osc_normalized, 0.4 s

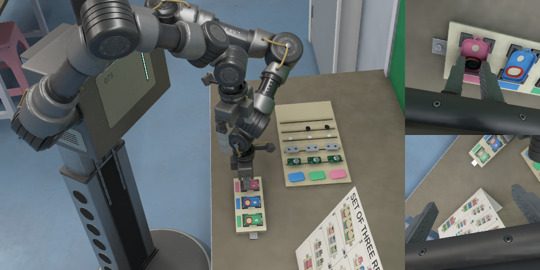R 457 8 421, 0 0 -100, 0 100 0, 110. L 374 170 33, 0 0 -100, 51 -86 0, 22. Camera 986 -834 1349, -44 59 -68, 85 52 -11

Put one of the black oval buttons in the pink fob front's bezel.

[0.000, 0.000, 0.000, 0.000, 0.000, 0.000, -1.00, 0.000, 0.000, 0.000, 0.000, 0.000, 0.000, 0.32]
